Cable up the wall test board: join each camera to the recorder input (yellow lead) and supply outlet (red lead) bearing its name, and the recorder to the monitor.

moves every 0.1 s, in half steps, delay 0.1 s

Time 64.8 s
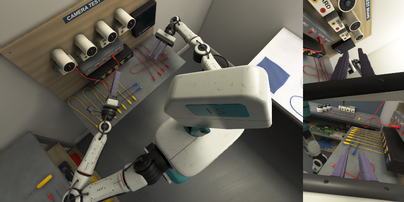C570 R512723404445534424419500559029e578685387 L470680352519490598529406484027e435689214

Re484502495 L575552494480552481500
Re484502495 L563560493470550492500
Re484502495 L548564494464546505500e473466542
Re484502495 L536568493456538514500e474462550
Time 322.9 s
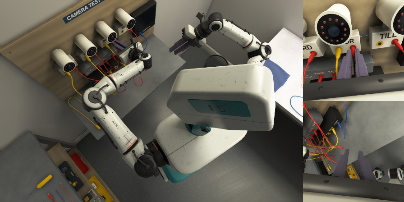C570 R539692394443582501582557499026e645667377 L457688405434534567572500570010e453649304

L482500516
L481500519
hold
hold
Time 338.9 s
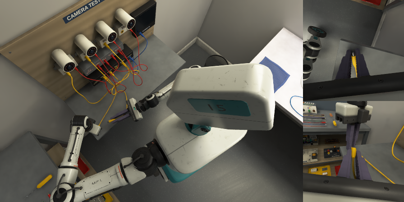C570 R453740306412532465463500593013e575710369 L427758292500600500408500538012e430674219

R535452533500524500500 L520444519500518500500
R551444549499534498500e553536496 L538440536500534500500
R568452565499542498500 L556442552498548501500e479500553
R580468578500544500500 L564444560498558501500
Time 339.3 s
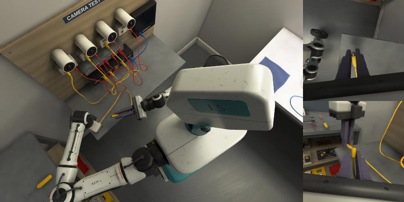C570 R460731312408533480479500598013e584715369 L431746297500600500414500551012e430674221

R586490582502544499500 L565448562500562500500
R587508584502542499500 L566458559499562498500
R588518582500542500500 L564464558499562498500
R585524585499542498500 L564468558499562498500
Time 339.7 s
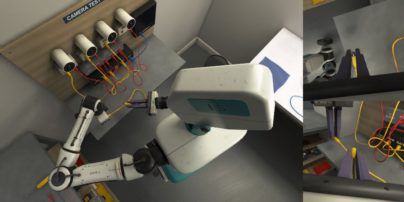C570 R476727327406533507507500600013e600723366 L444736308499600500440500580012e425674237

R566530593499546498500 L560476553500560500500
R537538601499550498500 L553482549502554499500
R491540599502550499500 L541488538502542499500
R448538589502546499500 L529492527500530500500
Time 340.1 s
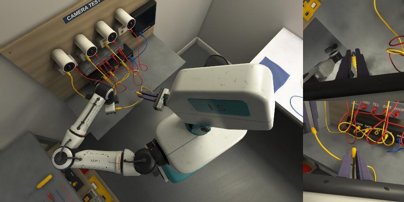C570 R493734349415534540543501590013e612728361 L459730321499600499487500599013e425674255

R427532583500538500500 L515496514500516500500
R424524580500530500500
R427512577500520500500
R431502569500512500500
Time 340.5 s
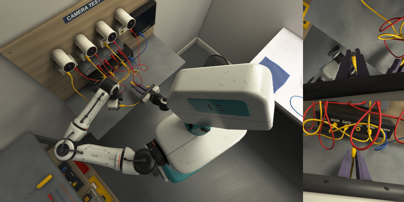C570 R480741368431534564568500574013e594733354 L463728324499600500501500600013e426674261

R435494562 L500500500499500498500
R438488557
R448486549
R464488538
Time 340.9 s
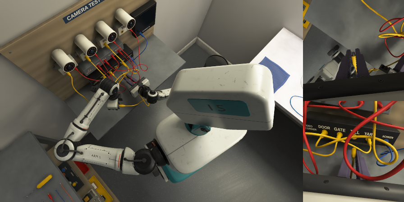C570 R466740382435534568572500570013e582728356 L463728324500600499501501600013e426674261

R479492521
hold
R498498501
hold
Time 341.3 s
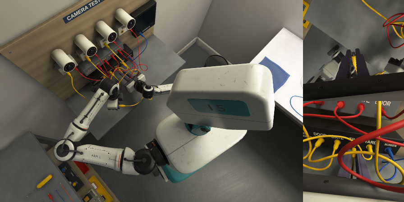C570 R461738388434534567572500570013e579725357 L463728324500600499501501600013e426674261

hold
hold
hold
hold
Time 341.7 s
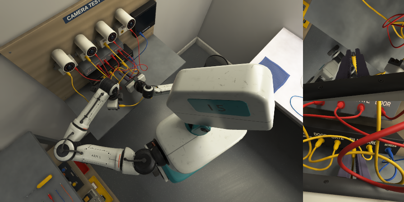C570 R461738387434534567571500570013e579725357 L463728324500600499501501600013e426674261

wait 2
R493500504
R488500508
R486500509
R488500508
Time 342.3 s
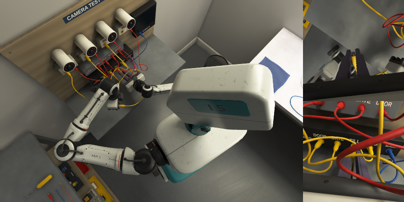C570 R460738389434534567572500570013e577725357 L463728324500600499501501600013e426674261

R488498510
R491500511
hold
hold
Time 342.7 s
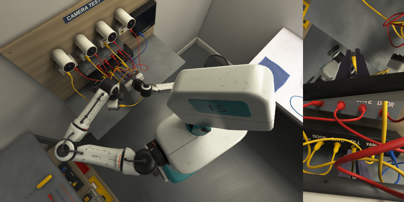C570 R458738389434534567572500570013e576724357 L463728324500600500501500600013e426674261

R497498505
R501498502
R506498498
R508498493
